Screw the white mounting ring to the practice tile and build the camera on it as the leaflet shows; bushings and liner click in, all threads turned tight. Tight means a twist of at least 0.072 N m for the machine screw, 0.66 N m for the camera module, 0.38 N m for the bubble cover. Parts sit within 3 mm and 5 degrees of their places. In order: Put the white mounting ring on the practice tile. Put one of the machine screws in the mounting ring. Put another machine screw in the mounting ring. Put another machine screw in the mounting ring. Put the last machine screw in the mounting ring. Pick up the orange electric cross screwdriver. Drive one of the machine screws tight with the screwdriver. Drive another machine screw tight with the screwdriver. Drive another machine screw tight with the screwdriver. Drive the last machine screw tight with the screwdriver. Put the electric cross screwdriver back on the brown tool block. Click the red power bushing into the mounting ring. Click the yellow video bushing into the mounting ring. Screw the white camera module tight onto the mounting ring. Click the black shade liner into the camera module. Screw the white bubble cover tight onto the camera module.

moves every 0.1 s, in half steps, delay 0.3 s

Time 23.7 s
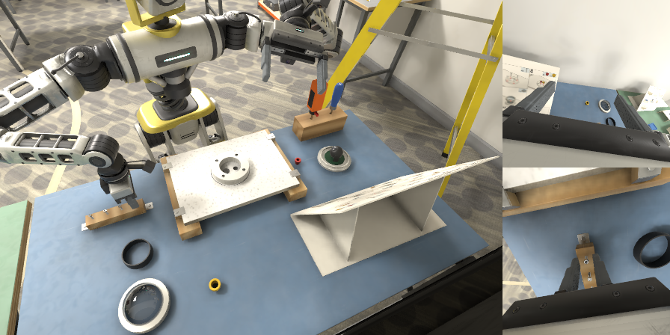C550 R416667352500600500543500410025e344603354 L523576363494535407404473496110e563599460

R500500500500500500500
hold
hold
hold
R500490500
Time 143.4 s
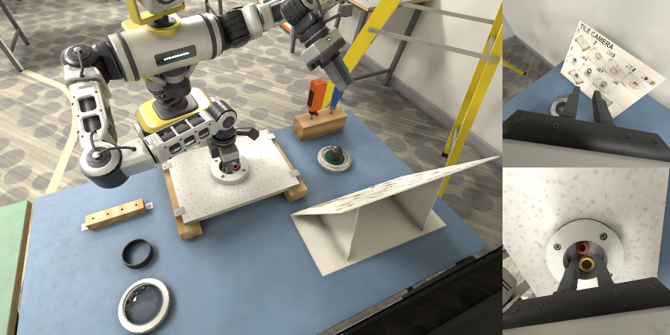C550 R483664380500600500538499407028e422613342 L562594390560564453438501422024e559571480

R498500499
R498496499
hold
hold
R498494499
hold
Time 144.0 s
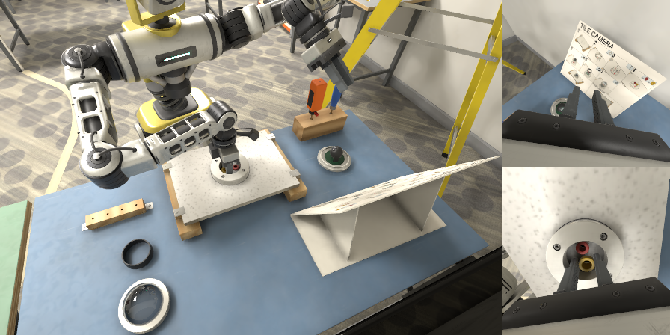C550 R483664380500600500538500407028e422613342 L562595390560565453438501422024e559571480

hold
R500500500500500500500
hold
hold
hold
R500500500500500500510
R500500500500500500505
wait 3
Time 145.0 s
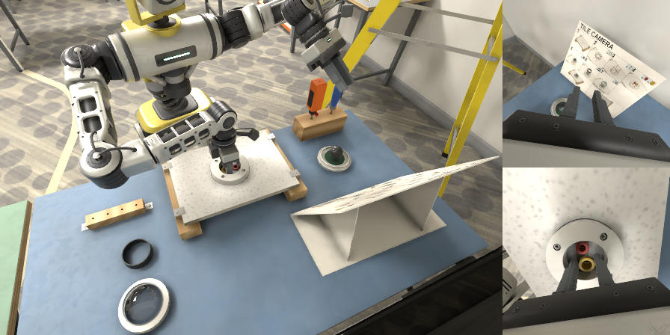C550 R483664380500600500538500407030e422613342 L562595390560564453438501422024e559571480

hold
R498488499 L501512503501498503505
R498474499 L502526505505494508517
R499456497500502500500 L505548508510488514500
R498440495501504496500 L506566513514484520513
R490428486503510491500 L505578515516482525500
R481420476505516485500 L506582517517482530513
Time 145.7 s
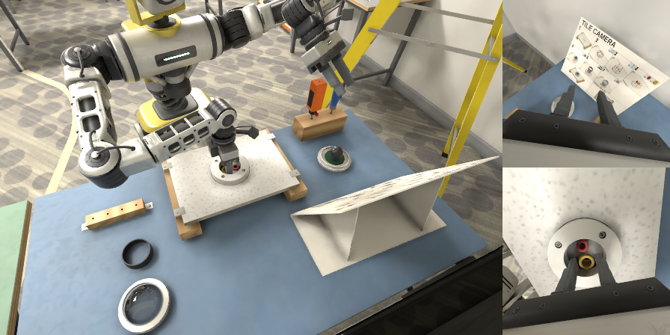C550 R483661379500600500538500407033e422612341 L562597391559567455439500420041e560571480

R472422460508520479500 L506584519517480530500
R462428446508524473500 L506582519515480529505e503512491
R454440434506526472500 L505582517512480530500e504512495
R446450427506526472500 L505580517512480530500
R443460422504526472500 L506582519512480532500
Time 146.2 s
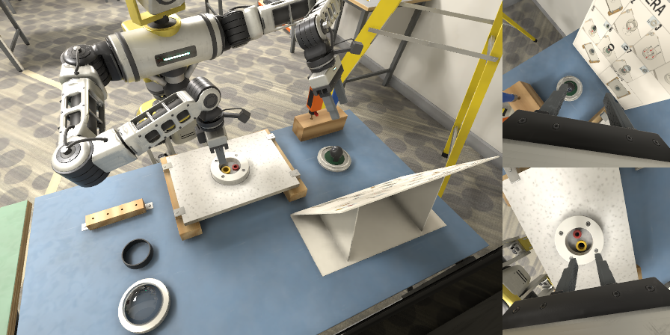C550 R479641374512599503527500404033e413604336 L564618395547585476454500411067e561575477

R440470419501526473500 L506582519510480531500
R439476416500526472500 L506578519508480531500
R438482413500526472500 L508574520508482531500
R437488411498526471500 L508564518505484527500
R437494411496526471500 L506548513503488520500
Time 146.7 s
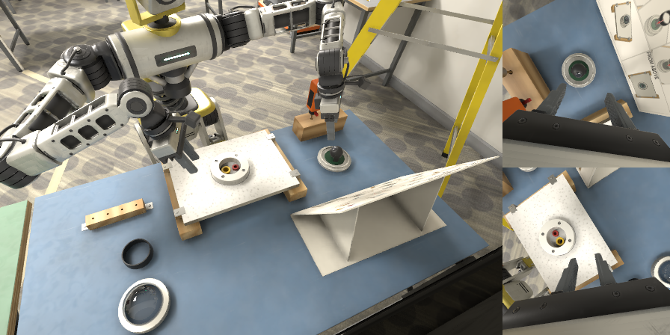C550 R466629356537593501504500400033e378603336 L565639399525596492470500405072e562580475

R436502413495526473500 L504528508502492511500
R436508413493526474500 L503512503502496507500
R441514417492524476500 L501504503
R448516428493520478500
R462516448494516483500 L500500500
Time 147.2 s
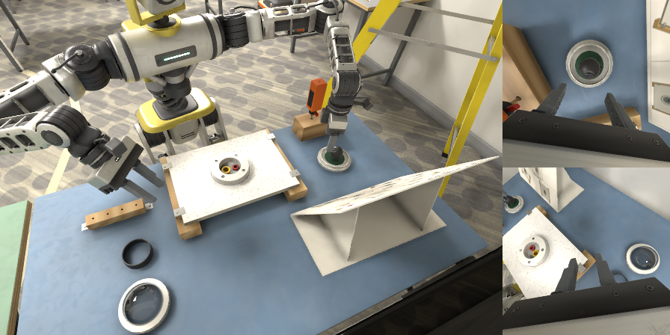C550 R447626330561578486477500403033e346600353 L567656404501600500485500401072e563586475

R477510470495510490500
R490506486498504495500
hold
hold
hold
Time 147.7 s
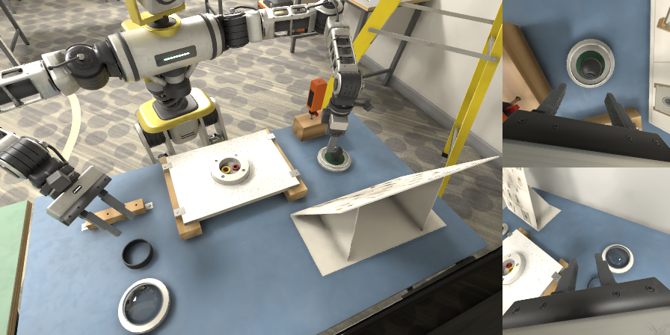C550 R435629314570566471462500408033e334592365 L567657404500600500486500401072e563586475

hold
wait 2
L507506498
L518512496e500496494
R500500500 L530524494e501498485
L535532492
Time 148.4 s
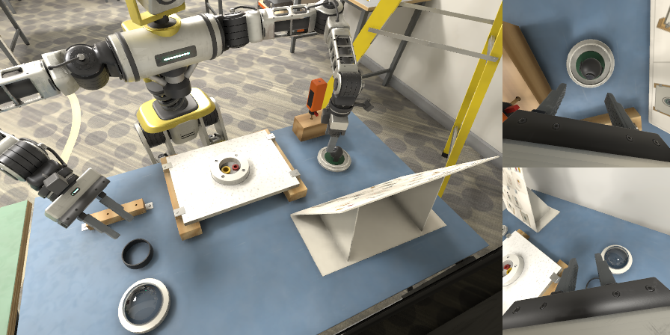C550 R435630313570564470461500408033e334592365 L567657404500600500486500401072e563586475

L530544494
L523548496
L513542498
L504532499
L500518500
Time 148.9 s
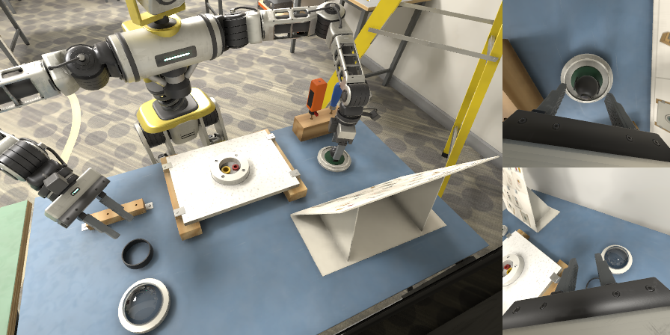C550 R435630313570564470461500408033e334592365 L575665402500600500486500401072e564587470

L500508500
L500504500
hold
hold
L500498500500500500460
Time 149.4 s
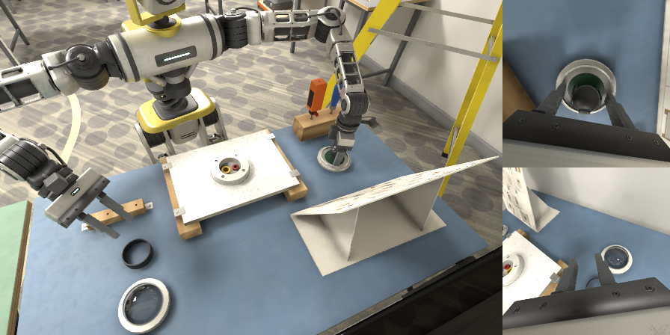C550 R435630313570564470461500408033e334592365 L576672402500600500486500401072e564590468

L500498500500500500460
L500500500500500500460
L500500500500500500490
L500500500500500500490
L500500500500500500490
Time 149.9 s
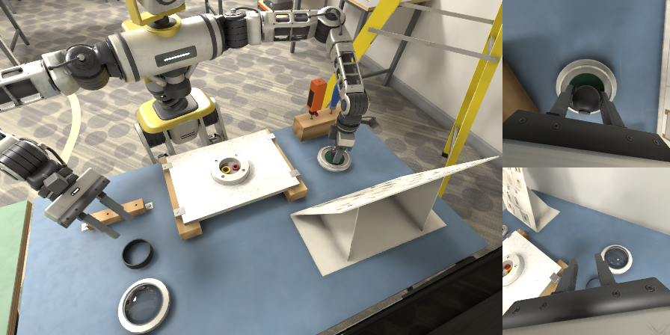C550 R435630313570564470461500408033e334592365 L576672402500600500486500401048e564590468

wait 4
L498494499
L494484498
L484464496
L470450493
L448438490e498474506
L431434485
L419438483
L411448482500500500500
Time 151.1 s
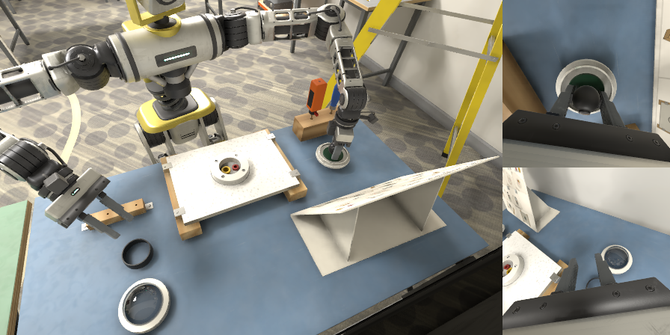C550 R435630313570564470461500408033e334592365 L573665402500600500486500401048e564588470

L405456480
L401462481e495472462
L399468480e493468455
L399474480e490474445
L397480479e487474438
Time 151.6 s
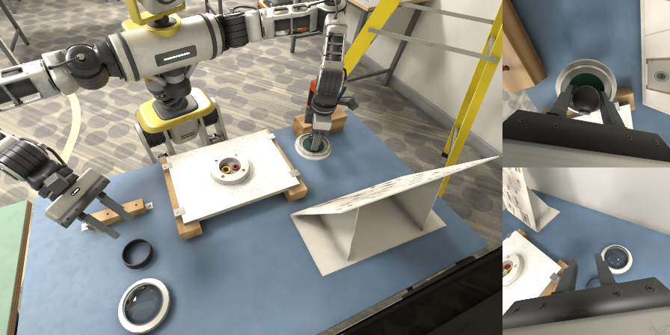C550 R435630313570564470461500408033e334592365 L553651398501600500486500401048e563582467

L397484479
L395486479
L395492479
L395498479
L395502479e453482413
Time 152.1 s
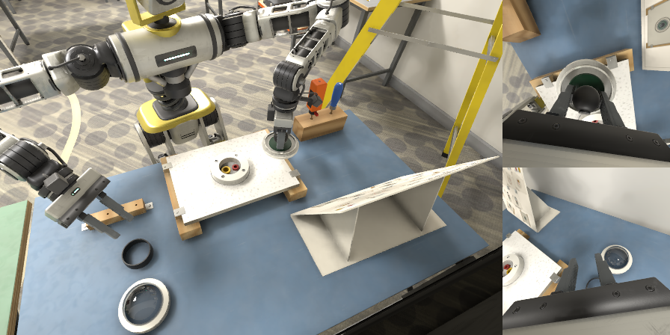C550 R435630313570564470461500408033e334592365 L522643391501600500486500401048e560574451

L398508477e443484411
L399512478
L407518481
L421518484
L445514488
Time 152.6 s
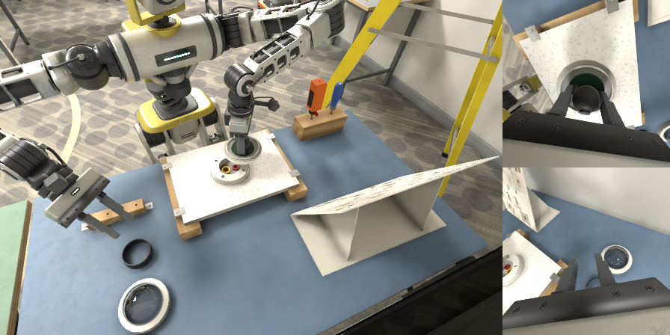C550 R435629313570564470461500408033e334592365 L493643386501600500486500401048e548569427

L469508493
L486504497
hold
hold
hold
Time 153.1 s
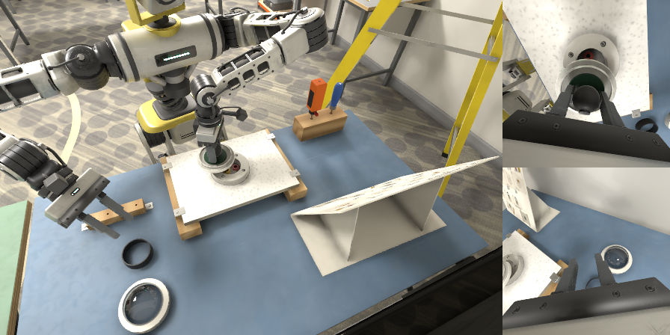C550 R435630313570564470461500408033e334592365 L475647382500600500486500401048e536571412

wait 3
L513502498
L527504497
L543510494e524502522
L550512493e525504524
L539512493e519508518
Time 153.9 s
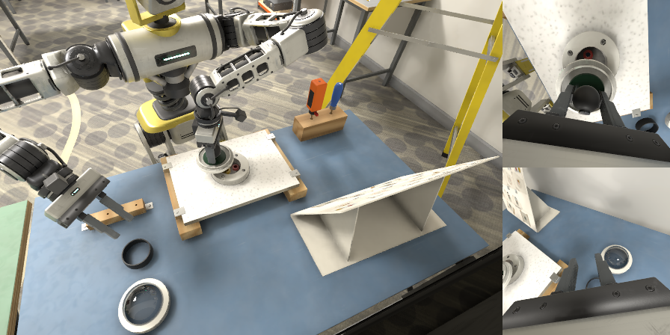C550 R435630313570564470461500408033e334592365 L475648382500600500486500401048e537572413

L524512498e511506510
L509512499
L502512501
L500510500
L500506500
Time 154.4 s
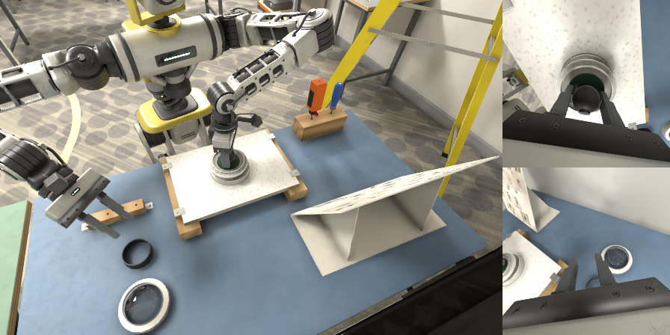C550 R435630313570564470461500408033e334592365 L485651380500600500486500401048e542573418

hold
hold
L497504501500536500500
L498504499500570500500
L497504501500582500500e501508498
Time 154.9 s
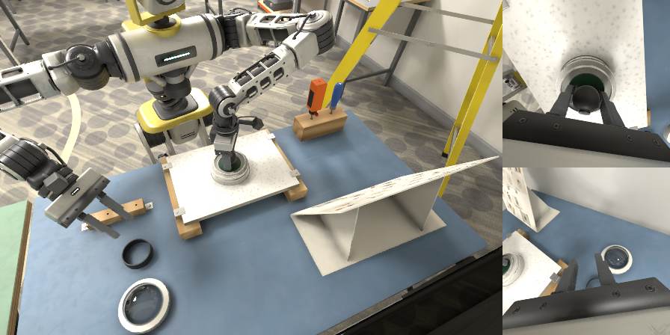C550 R435629313570564470461500408033e334592365 L486653380500600500486500401048e542574417

L499504502500584500500
L499504502500586500500
L499504502501586498500e501506498
L499504502501586498500
L499504502501582498500
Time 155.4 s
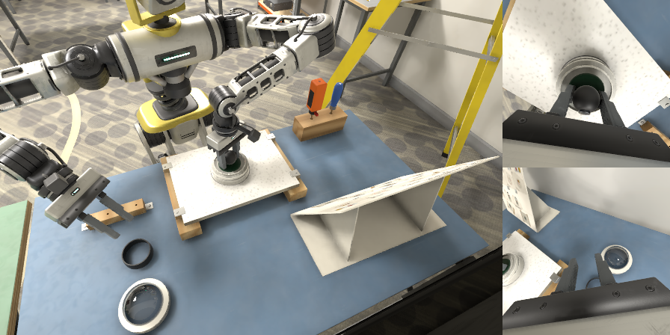C550 R435630313570564470461500408033e334592365 L485653380500600500435500424048e543576417

L499504502501568498500
L499504502501554498500e497500497
L499504502501542498500
L499504502501534498500
L499504502501528498500
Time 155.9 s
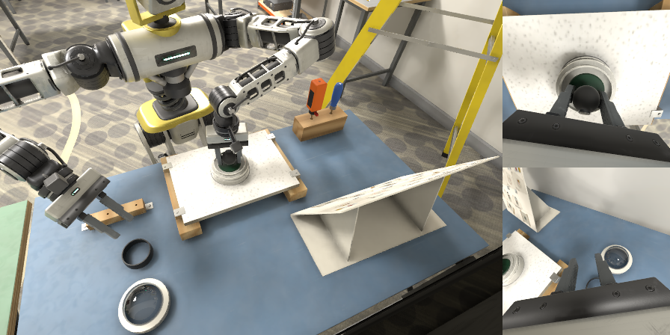C550 R435630313570564470461500408033e334592365 L485654380500600499400500492048e544578418

L499502502501524498500
L499502502501518498500
L499502502501514498500
L499502502501514498500
L500498500500500500500
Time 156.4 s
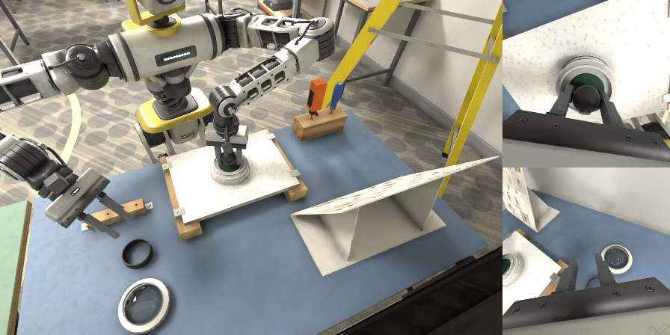C550 R435630313570564470461500408033e334592365 L485654380500600499401500513048e544578418

hold
hold
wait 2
L500498500500500500524
L500500500
hold
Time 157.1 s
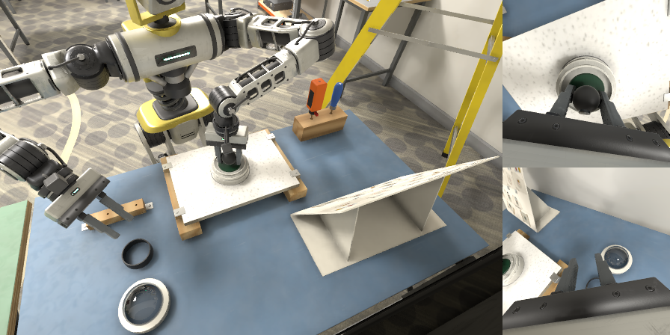C550 R435630313570564470461500408033e334592365 L485654380500600500401500515048e544579418

hold
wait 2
R497514501500502500514 L500490500
R492532504501506503540 L500478500
R485556507502510505540 L500458500
R478578509502514505530 L502442501498498499500
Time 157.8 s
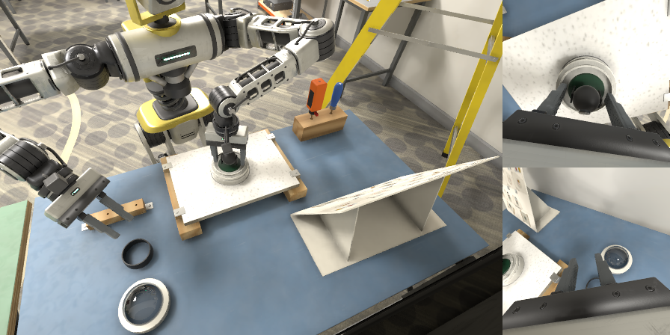C550 R435630313570564470461500408033e334592365 L485654380500600500401500515072e544579418

R472594513502516505500 L504428499494492500500
R469598514504518506500 L509420499491486501500e508454531
R469586514504516506500 L515416499485480501500e512450543
R474568512502512505500 L524416498480476501500e517456553
R482542508501508503500 L536418500477474500500
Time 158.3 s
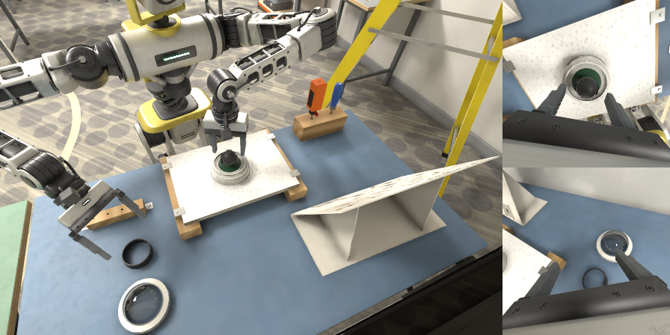C550 R430647315565568464452500412101e333592367 L486641380500600497401500512072e545572421

R492522505 L546422502477472498500
R497508501499502502500 L554428505477470498500
R498502499 L562432506478470496500
L570438506477472494500e518484573
L576444509477472492500
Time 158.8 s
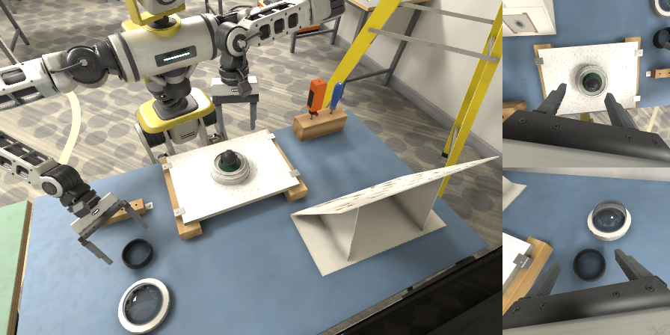C550 R424663318559570460443500418101e333593367 L494618380502598479401500489072e550561436

L581450511477472492500
L585456512478472490500
L588462511479472488500
L590468511481470489500
L593474515481470489500e509518557
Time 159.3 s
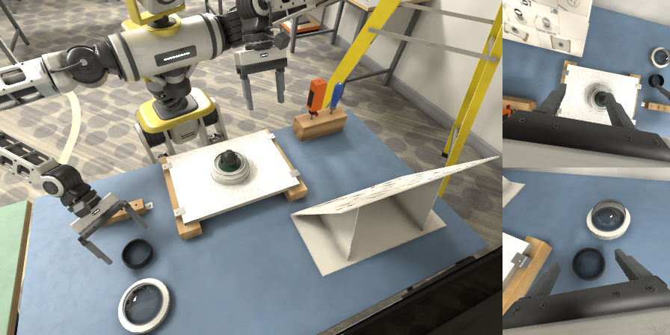C550 R424663317558571460443500418101e333593367 L513601382516590460407500463072e555559455

L594482515480472486500e506520553
L594490515481472482500
L594498517483472483500
L586506516487474484500
L575510515488476487500
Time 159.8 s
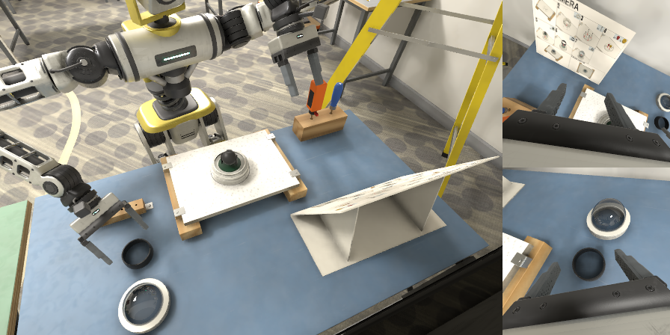C550 R424663317558571460443500418101e333593367 L539593386537578451421499439072e558564471

L552510508489482490500
L532510505494490493500
L514504503
L504500501501498498500
hold
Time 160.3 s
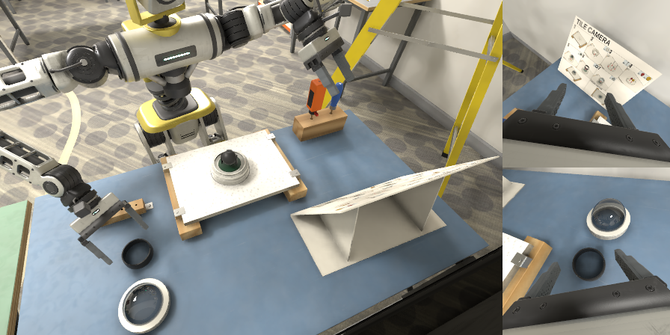C550 R424663317558571460443500418101e333593367 L559594390557567452436499423072e560573479

hold
hold
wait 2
R505506498
R510516495
R510530495
